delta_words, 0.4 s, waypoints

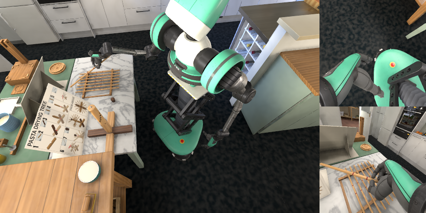R -490 739 808, -34 91 -23, -70 -8 71, 0, tips 17 34 107, 19 54 109, 6 44 69, -10 41 61, -21 40 55. L 333 1199 423, -36 72 59, 3 -62 78, 96, tips 15 12 123, 21 -106 124, 4 -106 125, -13 -107 122, -28 -104 102. Base. Camera 1718, -3 85 53, 100 3 0

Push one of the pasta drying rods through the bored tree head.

R right 15 up 34 near 25 tipnear 1 ccw 21 tipleft 3t500503498i500497498m500500500r500499500l500500500 L right 0t500500500i500500500m500500500 B500500500
